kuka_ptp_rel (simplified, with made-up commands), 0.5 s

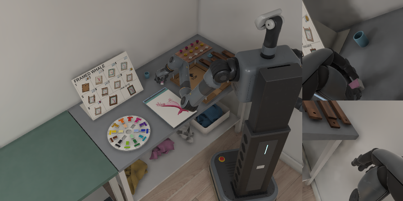R joints -43 21 -41 135 -42 -67 63, 292 -171 819, 1 1 -100, 92 -39 1, 96, tips 17 -13 122, 29 106 123, 6 107 125, -18 107 121. L joints 2 32 -4 97 -4 -89 81, 497 493 835, 0 0 -100, -27 -96 0, 15, tips 17 -31 123, 25 -63 125, 6 -63 124, -13 -40 64. Torso joints 690. Base. Camera -1047 618 2252, 69 -1 -72, -12 -99 -10

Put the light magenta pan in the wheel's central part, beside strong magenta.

R: PTP_REL {A1 0.09, A2 -0.03, A3 0.07, A4 -0.03, A5 0.14, A6 -0.04, A7 -0.08}
L: PTP_REL {A1 -15.97, A2 4.56, A3 11.78, A4 13.46, A5 7.77, A6 4.44, A7 -9.29}
L: GRIP(0.1)
L: SET_ring({ring_x -0.1, ring_y -0.6, ring_z -4.9})
